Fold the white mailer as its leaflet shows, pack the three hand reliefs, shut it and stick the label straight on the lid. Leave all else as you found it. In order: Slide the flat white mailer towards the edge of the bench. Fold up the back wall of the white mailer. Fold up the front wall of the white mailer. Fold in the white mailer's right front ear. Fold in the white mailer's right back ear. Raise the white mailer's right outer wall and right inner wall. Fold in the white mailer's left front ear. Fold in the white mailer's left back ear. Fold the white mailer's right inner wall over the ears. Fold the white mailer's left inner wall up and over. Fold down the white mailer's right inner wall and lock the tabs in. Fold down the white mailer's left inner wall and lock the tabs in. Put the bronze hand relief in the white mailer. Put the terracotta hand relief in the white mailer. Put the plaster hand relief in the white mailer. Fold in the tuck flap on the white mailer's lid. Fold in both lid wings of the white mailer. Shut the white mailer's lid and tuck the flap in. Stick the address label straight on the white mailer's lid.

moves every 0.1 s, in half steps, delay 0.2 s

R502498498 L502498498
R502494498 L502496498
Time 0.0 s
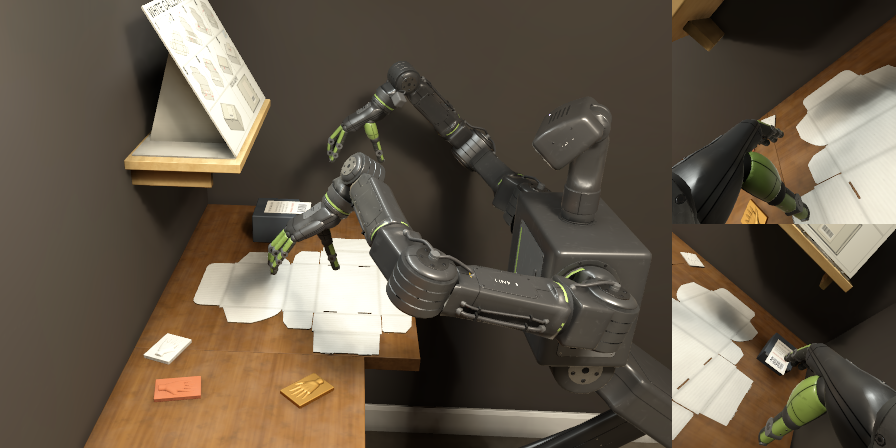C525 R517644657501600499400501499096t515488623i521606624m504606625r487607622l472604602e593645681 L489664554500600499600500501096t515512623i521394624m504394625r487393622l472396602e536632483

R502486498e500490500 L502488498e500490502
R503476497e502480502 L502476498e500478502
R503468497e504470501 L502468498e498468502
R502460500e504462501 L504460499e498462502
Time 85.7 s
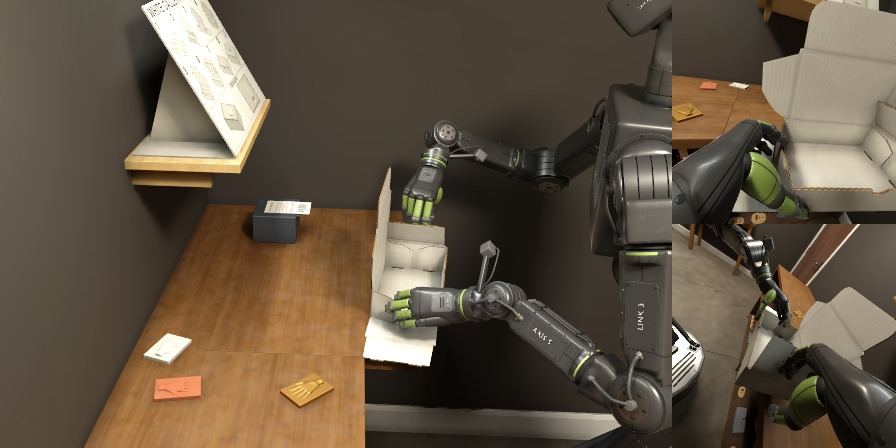C525 R556672617497600492463491408045t515516624i524575625m506576625r490541566l478539559e633648654 L548688559485565575599513508090t515511623i523413626m502399625r488415621l473413609e622669462

R487524466507484513500i500506501
R489528470507486521500i500507501m500503500 Lt501499501
R495524478504490518500i500508501m500501500
R500514490500496510500i500507501m499499500
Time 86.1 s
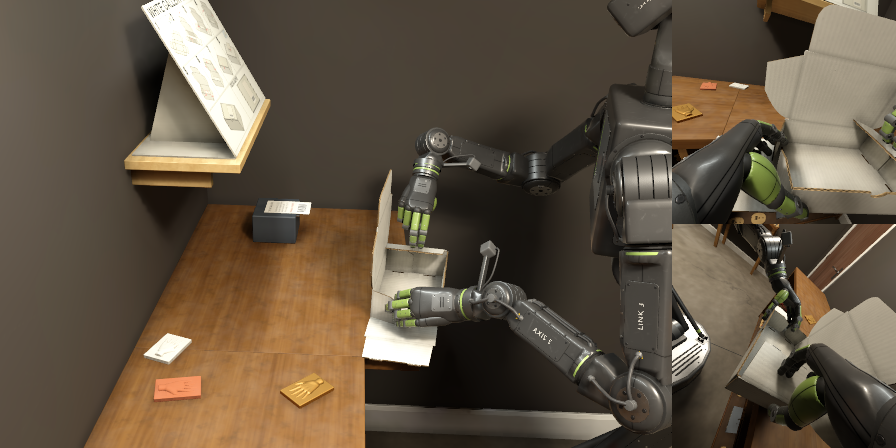C525 R553677610489599497475494403047t515516624i523575625m507580625r490541566l478539559e630650650 L548688559485565575599513508091t514511623i524413626m502398625r488415621l473413609e622669462

Ri500506500
hold
Rt500501500m500499500
R506510501506504509500t500505500i501496500m500495500
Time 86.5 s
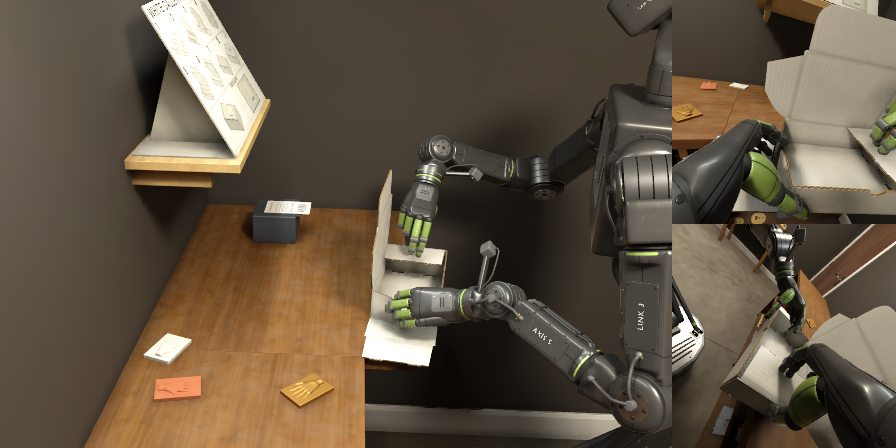C525 R552678609484599496477493403050t515516624i523581625m506579625r490541566l478539559e631651650 L548688559485565575599513508090t515511623i524413626m502398625r488415621l473413609e622669462

R512524499513510522500i501490500
R514530499516510529500t500505500m500495500
R513532501516508529500i500499500m500499500
R509530504516506527500t501515497i499496499m500494498r500500498l501500499
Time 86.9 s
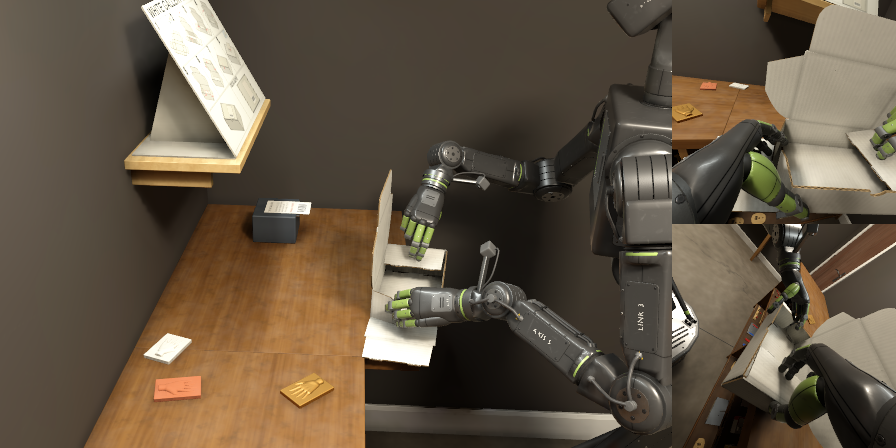C525 R553682608471596504473496404041t515520624i524576626m506574625r490541566l478539559e639654650 L548688559485564575599513508090t515511623i524413626m502398625r488415621l473413609e622669462

R507530503515502523500t501515497i499496499m500494498r500500497l501500497
R503530503514498519500t501509498m500495499
R498530502516496517500t502507499i500496500m500495500r500500497
R498524500513496512500t502508499i500497500m500496500r500500497l500500498e516510488
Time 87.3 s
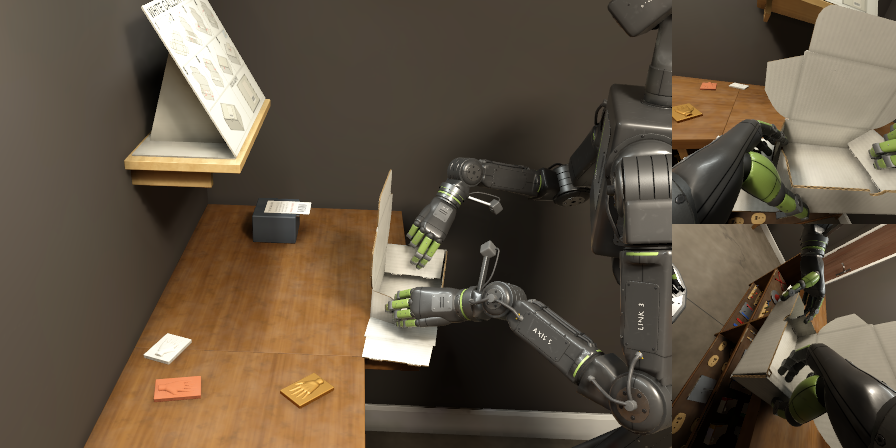C525 R554688610455588515471502404028t514528623i523572625m506569623r490540563l479539557e649656649 L548688559485565575599513508090t515511623i524413626m502398625r488415621l473413609e622669462

R500512500t502509499i500496500m500496500l500500498
Rt501508499r500500497l500500498
Rt501505499i500499500m500499500l500501498
Rt501501500i500502501m500500501r500501498
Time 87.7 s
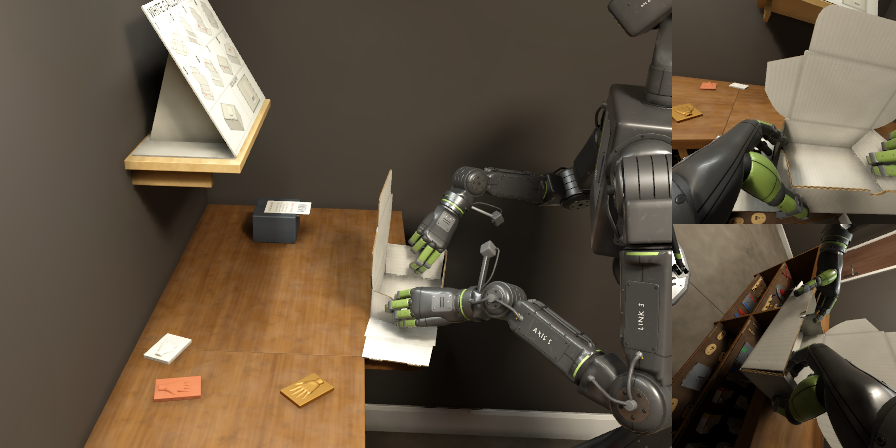C525 R554691610450584519473506404023t515530624i523569625m506566624r490540560l479540555e651657648 L548688559485565575599513508090t515511623i524413626m502398625r488415621l473413609e622669462

Rt501500500m500501501
Rt501508498i500498499m500497499r500501501l500500501 L502504500
R500500502t502518495i499492498m500492497r500501501
R501498504t502519494r499501500l501500500 L502502502
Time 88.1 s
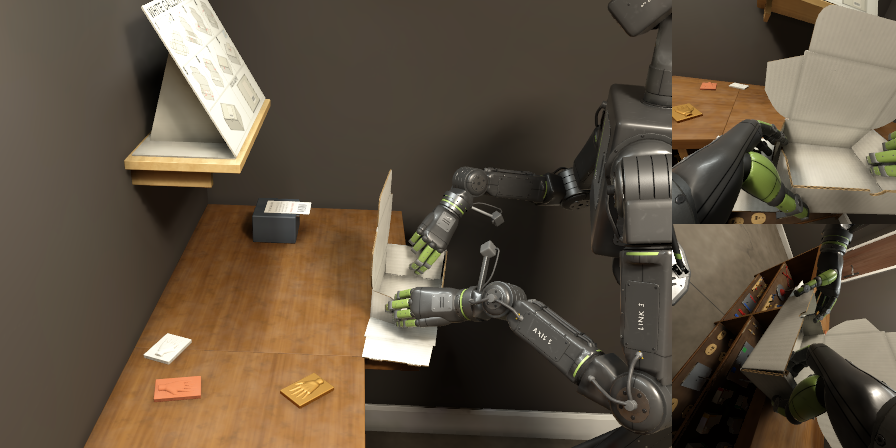C525 R553691610450584519473506404025t515529624i523571625m506567625r490541559l478540553e651657648 L548688559485565575599513508090t515511623i524413626m502398625r488415621l473413609e622669462

R500498502500498500500t502520493i500492498m500491497l500500499 L502500502
R500496500498496500500t502518494i500494499m500491497r500500499
R500496500i500494499m499490497r500500499l500501499 L502498500
R500496500500496500500t502515495i499494499m499490497
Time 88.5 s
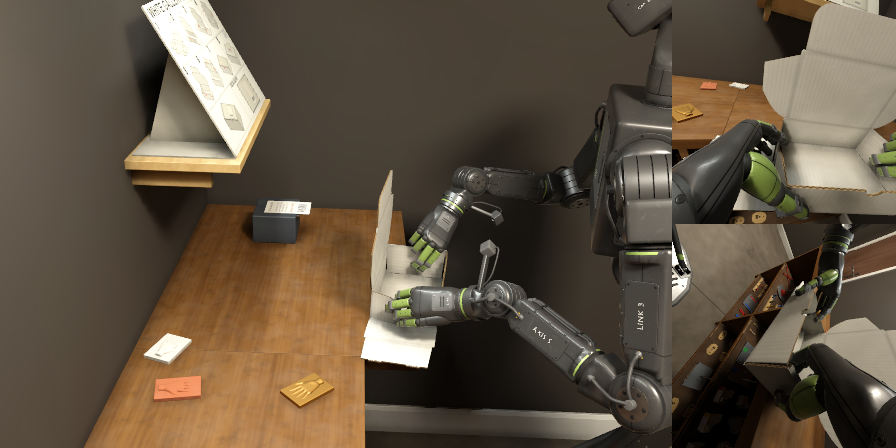C525 R554691611450585518474505403009t515538621i523563623m506562623r490542559l478540553e651656649 L548688559485565575599513508090t515511623i523414626m501398625r488415621l473413609e622669462

R500496500t502515494i499494499m499489496r500501499
R500496502500496500500t502517493i499493498m500488495r500501499l500500499 L500498502
R500498502500494500500t502519492i499492498m500486494
R497498503500492500500t502520491r500500499 L502498502500498500500
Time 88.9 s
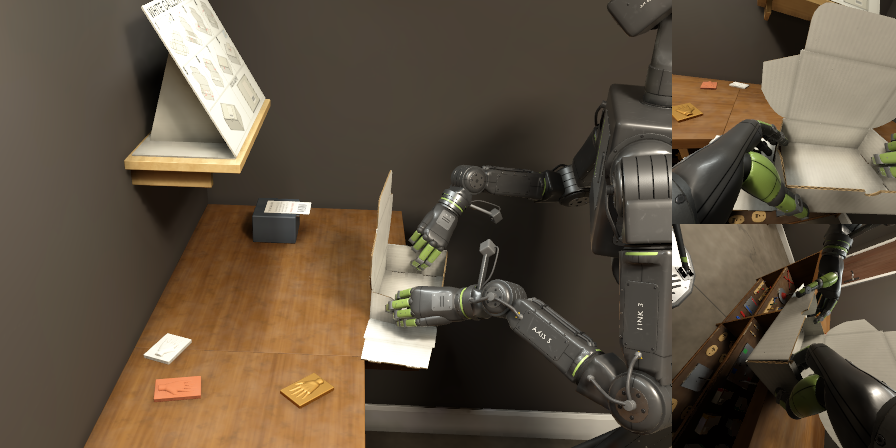C525 R554690611450585517477505403005t515540622i522560624m506560624r490543558l478541552e651655650 L548688559486565575599512508089t515511623i523414626m501399625r488415621l473413609e621669462

R491498504500490500500t501518493i500493498r500500499 L502498502500494500500
R481498506500488500500t501513495i500496498m499490495r500500498l500501499 L503500503502490498500
R473498506500486500500 L503500505502486498500
R477496505500490500500t500513495 L503500503500488500500
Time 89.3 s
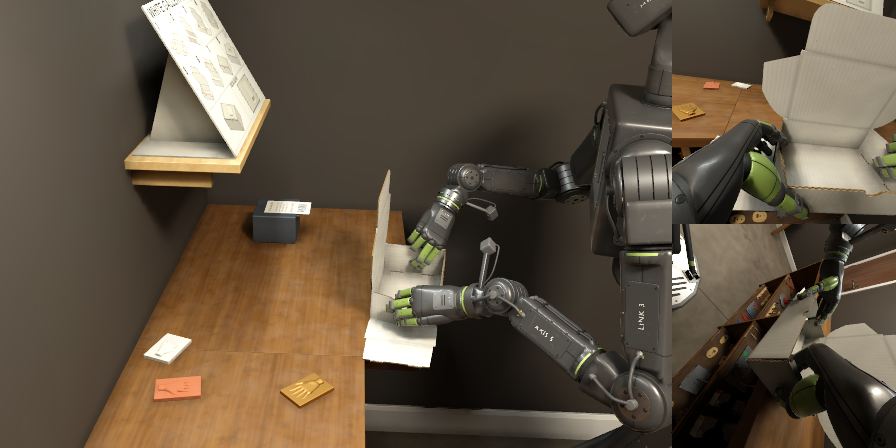C525 R551690613448585513485505401005t516540622i523560624m507559624r490543556l478541551e648654651 L548687560482565574598512513089t515511623i523414626m501399625r488415621l473413609e625670466

Rt500515494i499495499m499489495
Rt501518493i499494498m499487494
R501498496500500502500t501521491i499492498m499486493
Rt501518493i500494498m499487494
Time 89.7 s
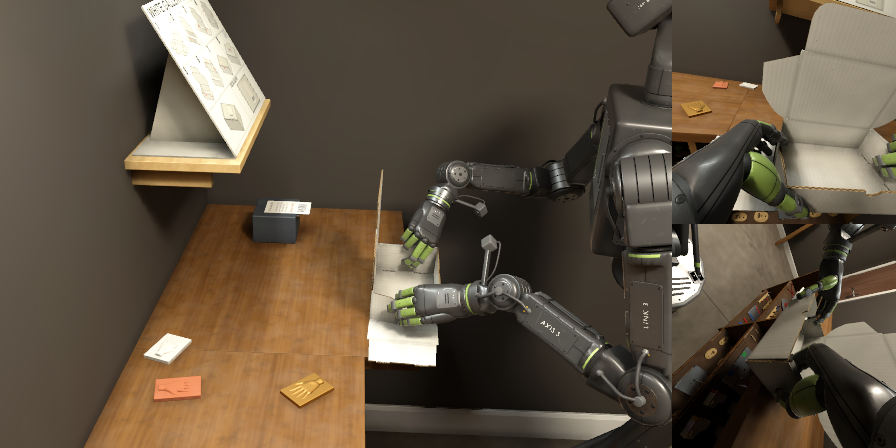C525 R548690613448585510490505401005t516540622i523560624m507559624r490543556l478542551e644654651 L548687561478565573598512518089t515511623i523414626m501399625r488415621l473413609e629671470

Rt501521490i499492497m499486492
R500500498492500493500t500515494i499495498m499490495
R498502498483500485500t499507498i500499500m499493497r500501499
R495504497483500485500t498502499i501502500m498496498
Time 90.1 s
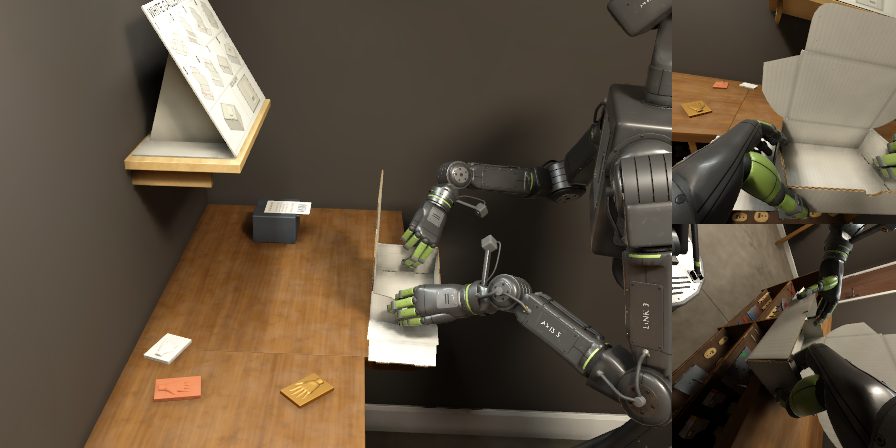C525 R548690613449586508490503401004t516540622i523559624m507559624r490543556l478542551e644654651 L548687561478565573598512518089t515511623i523414626m501399625r488415621l473413609e629671470

R497506497488500490500i501503501r500501500
R500512498493500497500t499503499i500501500
R500516498496500499500
R502522500t501503500m500498500r500499501
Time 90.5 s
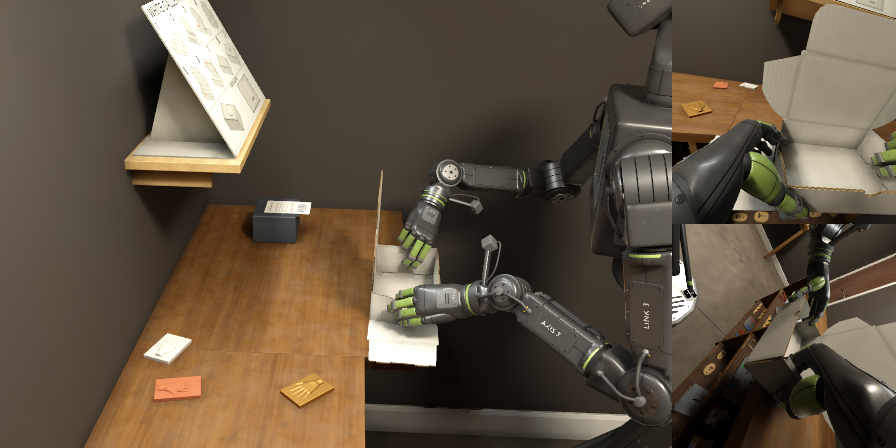C525 R548691613455589499490494401008t514537623i524562625m506558624r490544555l478542551e641654650 L548687560478565573598513518089t515511623i523414626m501399625r488415621l473413609e629671470

R502526500
R502528500t502505499i500501501m501500501l501499501
Rt502505498r500499502
Ri500501500r500499503
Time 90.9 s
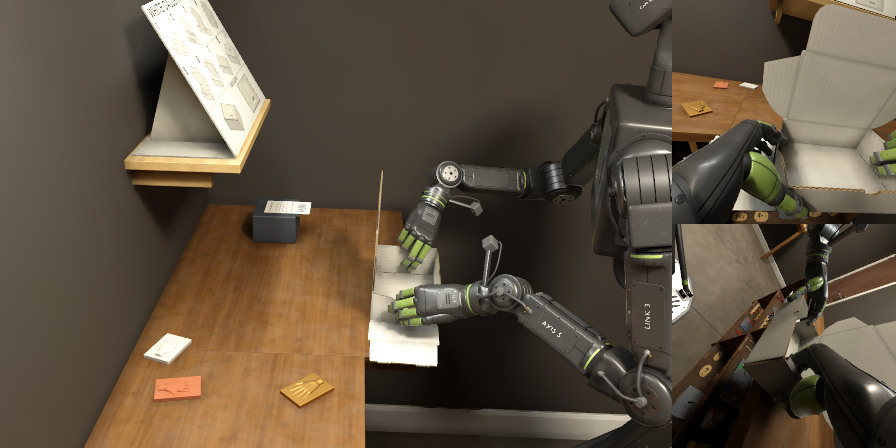C525 R548692612454589498490493401010t514535624i523562625m506558624r490543554l478541551e641654650 L548687560478565573598512518089t515511623i523414626m501399625r488415621l473413609e629671470

Rt501504499l501500501
Rr500499504
Rl501500501 L498502500
L498504500
Rt501505499l500499501 L498508500
L498510500
Lt500502500i498495500m503503501r500496501l500496499
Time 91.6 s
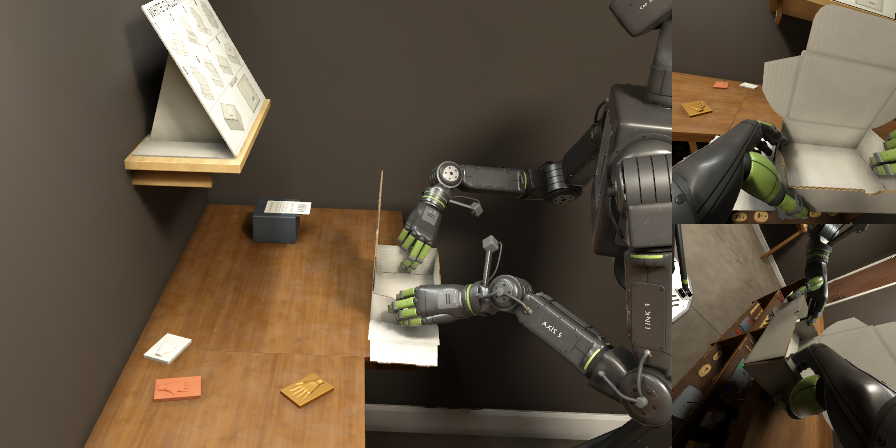C525 R548691612454589498490493401010t514535624i523562624m507558625r490543555l479541552e641654650 L548687560478565573597513518089t515510624i523414626m501399625r488415621l473413609e629671470

Lt500499500i498497499m502509500r500500501l500501500
Rl501500501 Lt500502499i498480498m502494500r500478500l499483493
Rr500499504 L497508503t500499501i497490500m502510501r500497500l500502501
Lt500501500i497490499m502496500r500484499l500487494
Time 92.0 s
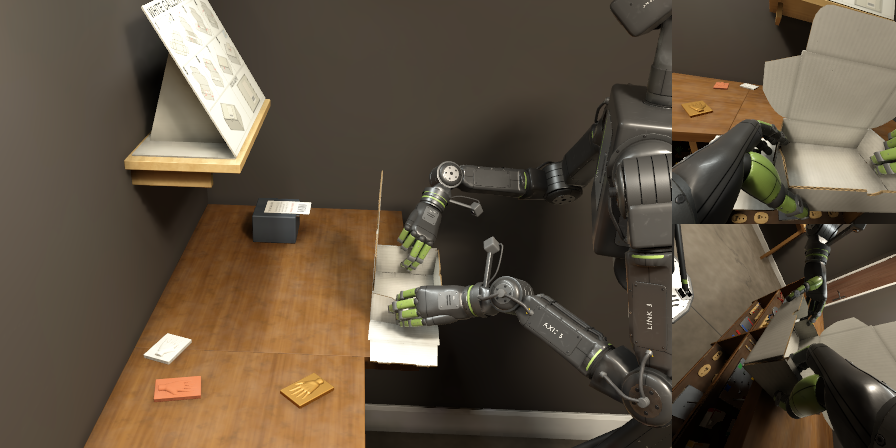C525 R548691612454589498490493401010t514536624i523562624m507558625r490543555l478540553e641654650 L548688560477565573597514518090t515511623i524413626m502398625r488413622l473411609e629671470

Lt500502500i498489497
R502530500t501502499r500500502 Li497487497m503499501r500490499
R502532500t500501500r500500501 Li497487496r500497499
R504534501t500499500i500501500m500502500 Li496491496m503504502
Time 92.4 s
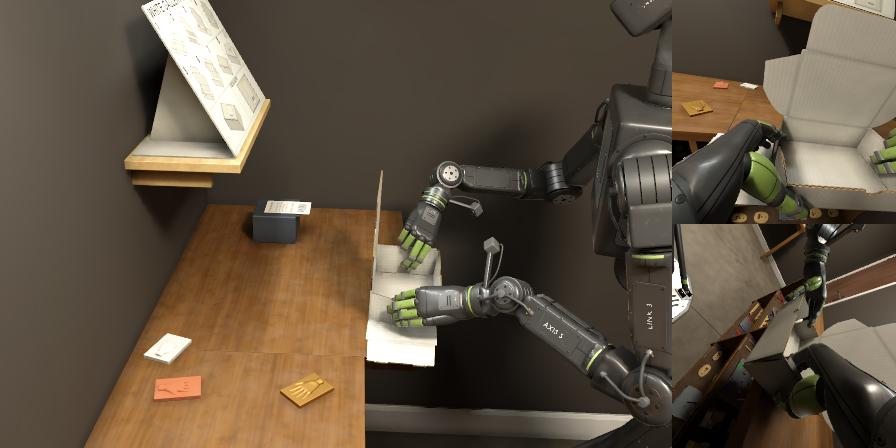C525 R548691612453589498490492401010t514536624i523562624m507558625r490542555l478540553e641654650 L549688560478565573597513518096t515513623i524399626m502390624r488394622l472397603e630671470

R504534501t500499500i500498500m500502500r500500501 Li495492496m504506502
Ri500497500 Li495492496m504508502
Li495491496m504510502
Ri500498500 Li495492497m504512503
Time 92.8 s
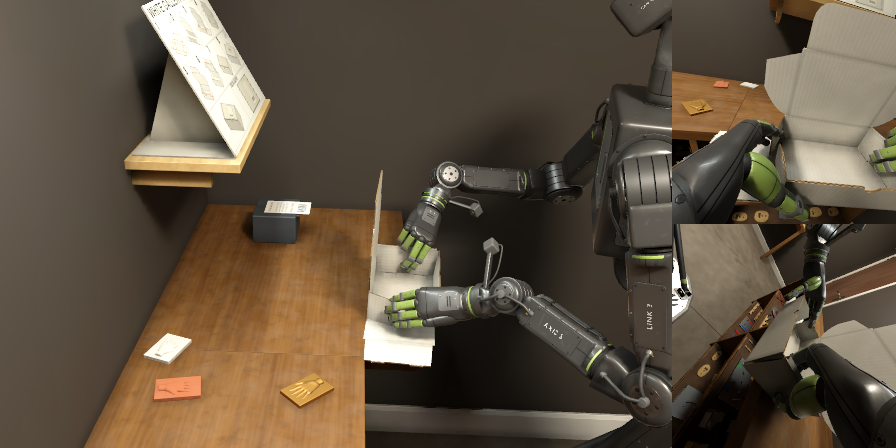C525 R547692612453588498490492401013t514533624i523562624m507560625r490543553l478540553e641654649 L549688560478565573597513518096t515513623i523396624m502387624r487393621l472395602e629671470

Li494493497m505513503
Rt500502500r500499503 Li494492496m505514503
Lm505515503
Li493493497m505516503
R505528503503502493500t501500500i500498501m500496501r500498514l500499506 L497502507i493495498m506518503
R502520502511504494500r500498513 L499498513i493497499m506519503
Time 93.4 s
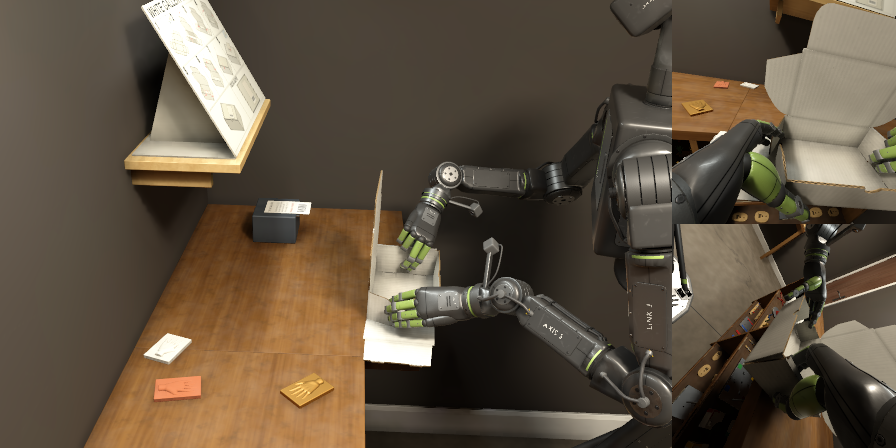C525 R547692612454589498490493401012t514533625i523559624m507560625r490543553l478540553e641654649 L548688560478565573597513518096t515513623i522396624m502387623r487393621l472395602e629671470

R502510500513504493500i500497501m500495500 L499496516m506519503
R500506498509502494500i500495500m500499500 L501490512i493495498m507519503
R500502498t500503499i500498499m499497498r500500505 L502484508i492493497m508519503
R500498500t501510497i499496498m499495497r500500502l501500499 L503474503m508520503
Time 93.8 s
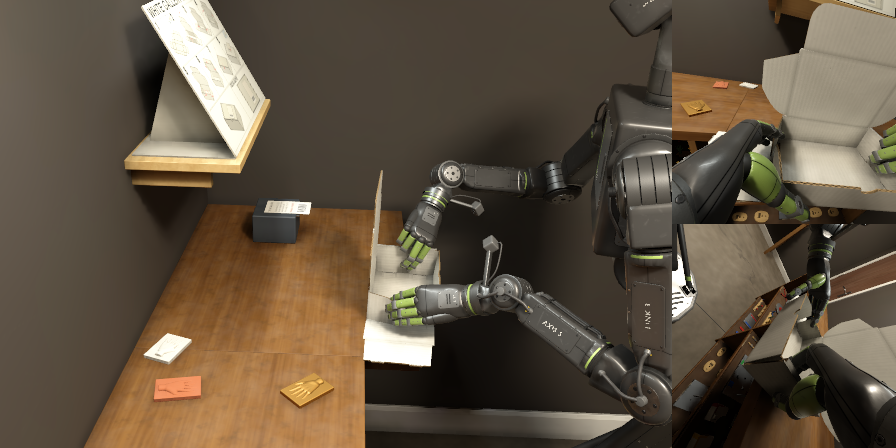C525 R548691612455589504487499401010t515533625i524558626m507557626r490540562l478539559e640654650 L548688562477565572597513519096t515513623i522400626m501390624r487393621l472395602e630672472

R502496500t501517494i499494497m499492496r500501498l501500497 L504474501
R502496500t501518494i499493497r500500497 Li495491497m508518502
Rr500500497 Lm508518502
Rr500500497l501501498 L502496500m508518502
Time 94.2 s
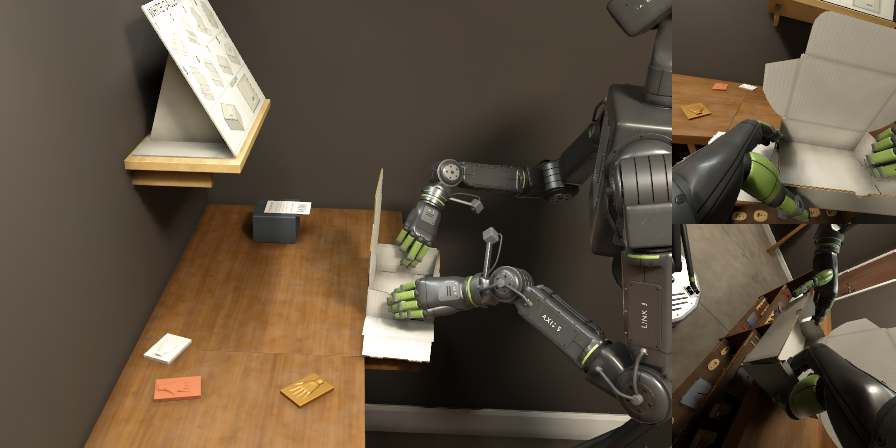C525 R548691612457590505487500401005t516535624i524555625m506554624r490541562l479539557e640653650 L549684562478565572598512519096t515513623i520403626m502392625r487393621l472395602e629672472

Rl501501498 Li495488496
Rr500501497l500501498 L502500500i495487495m508518502
Rl500500498 L502504500
L502506500i494486495e494498493
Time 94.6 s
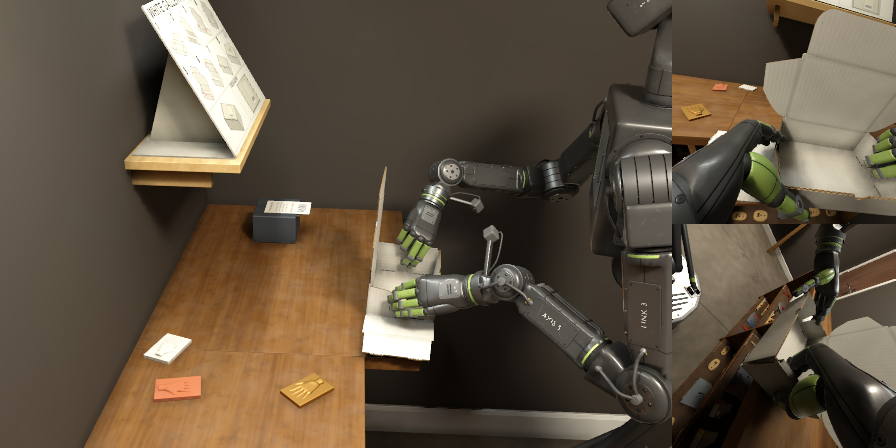C525 R548690612457590506487500401005t516535624i524555625m506554624r490541559l479540555e640653650 L549683562478565572598512519096t515513623i521403627m503393625r487393621l472395602e629672472

Ri498495498r499501498l500501498 Li494488496
hold
Li494488496
Lm508519501
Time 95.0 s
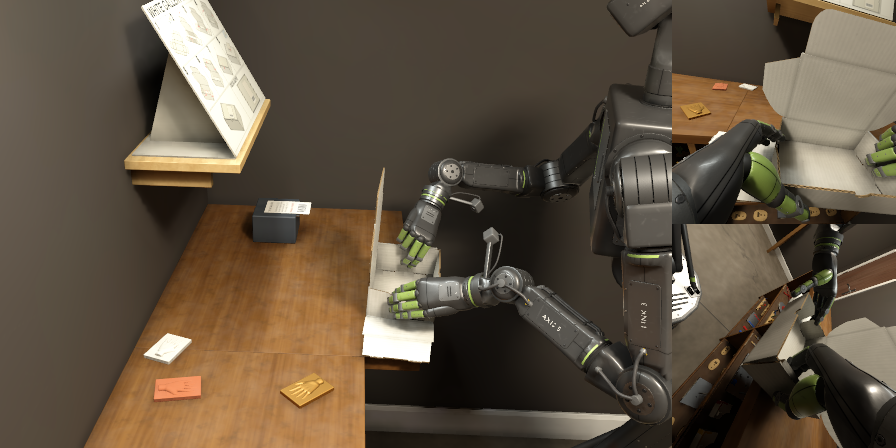C525 R548690612457590506487500401005t515535624i523555625m506554624r490542557l479541552e640653650 L549685562478565573598512519096t515513623i521403626m503392625r487393621l472395602e628672472

Li497491498m500492498r499492497l497496497
Ll497496498
Rt500514495i500496499m500495498r500501499l500500499 Li497493498m501492498r499492497l497495497
Rt500511496i500497499m500496498 Lm502492497r499493497l498495496
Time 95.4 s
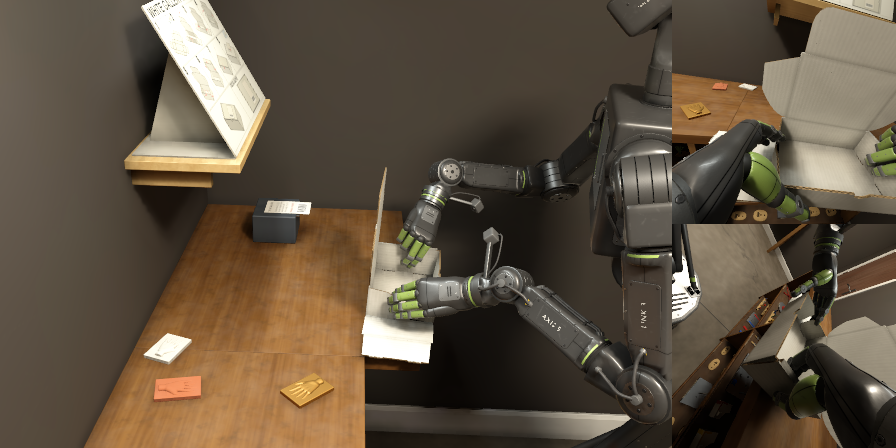C525 R548690612457590505488500401005t515535624i523555625m506554624r490542556l478541552e640653650 L549685563478565573598512518096t515513623i520399625m503388624r487389620l471393601e628672472

Ri500496499m500495498 Lm501492497r499493497l499497498
Lm500492497r499493496l499498498
Lm500494498r499493496
Lm500495498
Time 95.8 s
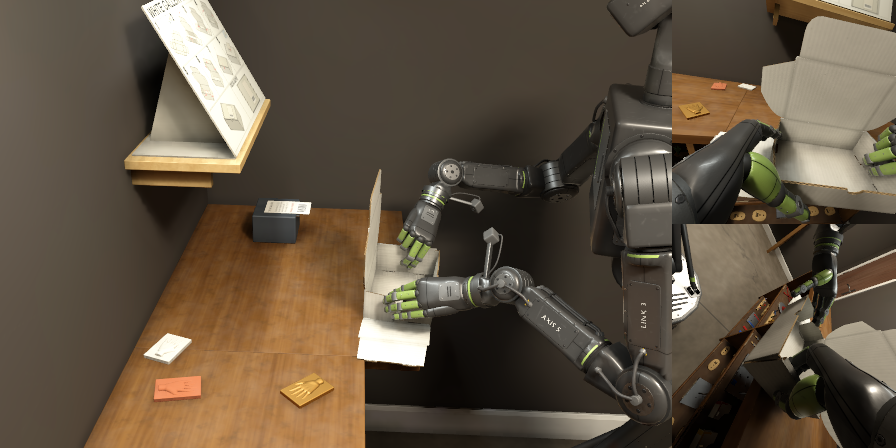C525 R548691612457590505487500401005t515536624i524556625m506555625r490543555l478541551e640653650 L549685563479565573598512518096t515513623i518394624m504378621r486379616l469389598e628672471

Lm500496499
Lm500497499r500498499l499498498
Lm500497499
Lm500497499
Ll500498498
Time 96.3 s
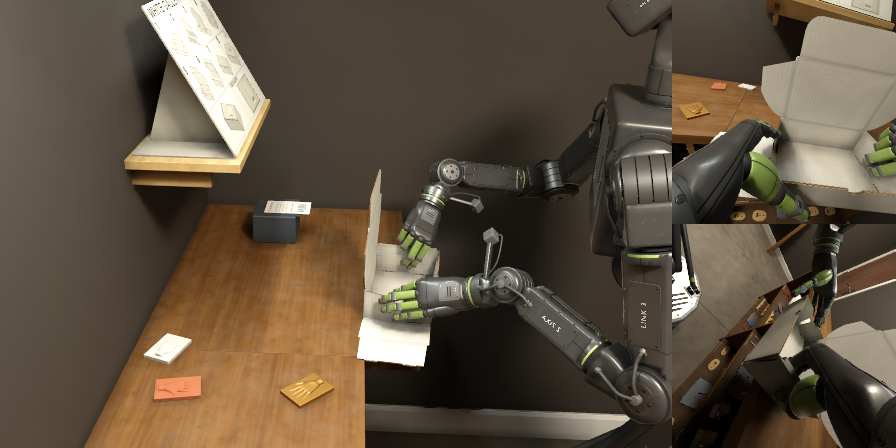C525 R548691612457590505487500401005t515536624i524556625m506555625r490543555l478541551e640653650 L549685563479565573598512518096t515513623i518394624m504368617r485372612l469391599e628672471

Lm500498499
Lm500498499
L503498495m500498499l499498498
hold
Lm500498500
Ll499498498
Lm500498499
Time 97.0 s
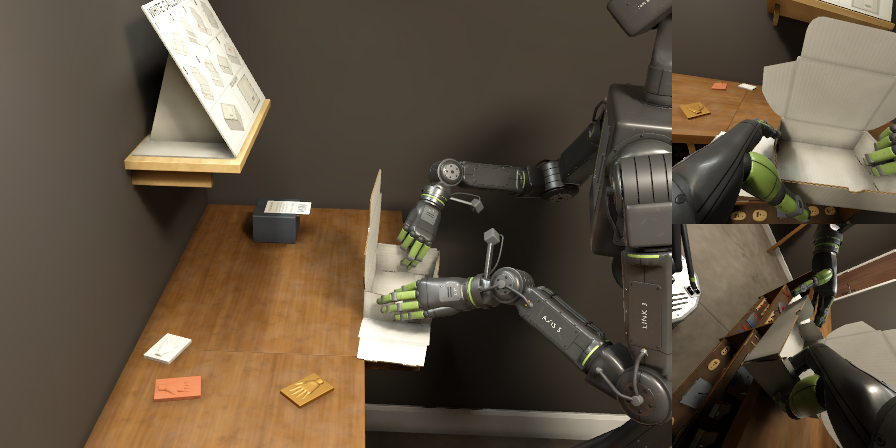C525 R548691612457590505487500401005t515536624i524556625m506555625r490543555l478541551e640653650 L549685562479565573598512518096t515513623i518394624m504364616r485372612l469392600e628671471

R500498498500502500500 L502498498t500499500i503500500m500514506r502515507l503503502
R500498498500504500500 L505492493m500525508
R500498498500504500500 L507486486m500522507r502514506
R502496500500504502500 L506478480m500514503r501509504
L500470473m500507501
R502498500500502500500 L494458454
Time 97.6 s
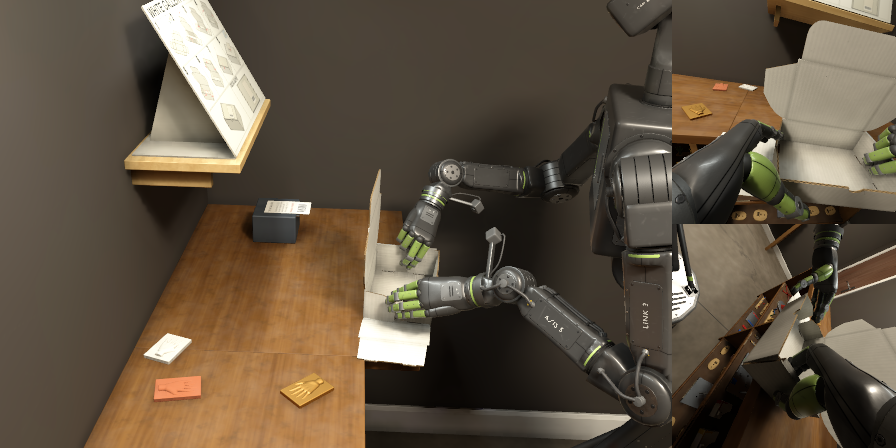C525 R547691612457590506485500401005t515535624i524556625m506555625r490543555l478541551e641654650 L550683560479565573598512518096t515512623i521398625m504388624r487388620l472395602e629671469

L490446433
R499498496 L488450425e476466423
R497498495 L486462425e480460423
R488498490502496500500 L484470426500496500500e489456429
